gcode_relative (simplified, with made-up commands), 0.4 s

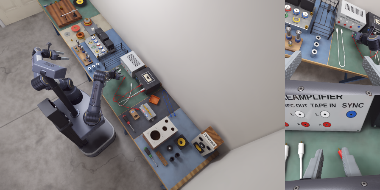R 571 47 69, 73 -2 -68, -2 -100 1, 32. L 209 359 388, 76 -24 -61, -5 -95 31, 110. Base. Camera -70 -846 1779, 34 30 -89, 72 -69 4

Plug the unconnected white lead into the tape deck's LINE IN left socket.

T1 G91 G1 X0.2 Y68.4 Z-10.7 A0.0 B0.0 C3.2 S32.4
T2 G91 G1 X-0.1 Y0.4 Z-0.1
